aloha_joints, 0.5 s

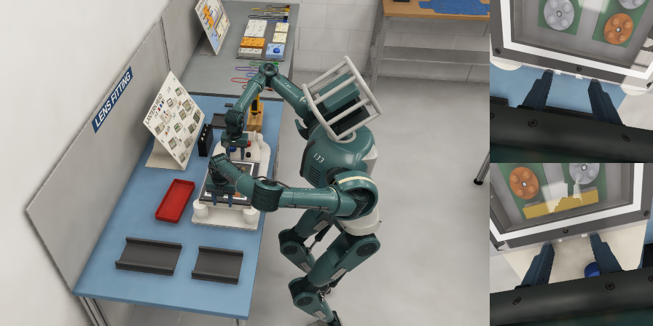R joints 114 60 -114 120 -82 82 -16, 389 -252 114, 0 -1 -100, 96 -28 0, 50. L joints 111 9 -115 86 113 -73 142, 468 6 111, 1 2 -100, -96 28 0, 50. Torso joints 377. Base. Camera 497 1135 1364, -8 -73 -68, -99 13 -2
[1.936, 0.166, -2.001, 1.495, 1.966, -1.271, 2.474, 0.45, 1.986, 1.045, -1.990, 2.094, -1.428, 1.433, -0.288, 0.46, 0.377, 0.000, 0.000, 0.000]

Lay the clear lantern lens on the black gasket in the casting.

[1.922, 0.160, -2.001, 1.499, 1.958, -1.249, 2.485, 0.45, 1.969, 1.046, -1.992, 2.095, -1.438, 1.408, -0.288, 0.46, 0.377, 0.000, 0.000, 0.000]
